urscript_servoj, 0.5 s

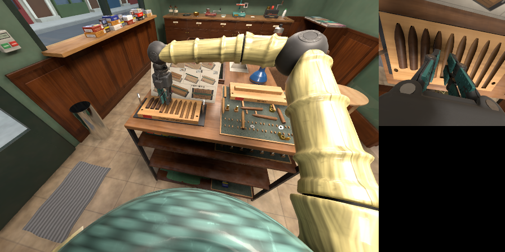R joints 109 7 79 90 109 82 -90, 680 213 75, 0 0 -100, -16 -99 0, 20. Torso joints 507. Camera 128 10 493, 66 9 -74, 13 -99 0
servoj([1.9072, 0.1271, 1.3855, 1.5791, 1.9053, 1.4339, -1.5783])
rq_move(209)
set_torso([0.507])

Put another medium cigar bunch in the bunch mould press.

servoj([1.9926, 0.2831, 1.2644, 1.6398, 1.9656, 1.3754, -0.7741])
